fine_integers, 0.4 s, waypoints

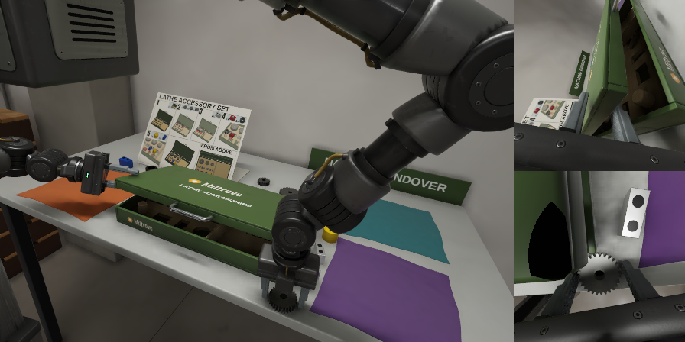R 158 -452 17, 14 -2 -99, -2 -100 2, 66. L 336 13 110, 35 -92 -17, -25 9 -96, 33. Base. Camera -266 -445 491, 89 16 -42, 22 -97 10
15835,-45225,1665,31135,-347,2189,6583,33645,1274,11006,-6527,22424,-19523,3287,0,0,0

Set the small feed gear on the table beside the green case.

15813,-45155,2233,31155,-299,2175,7793,33629,1266,11012,-6531,22432,-19520,3283,0,0,0
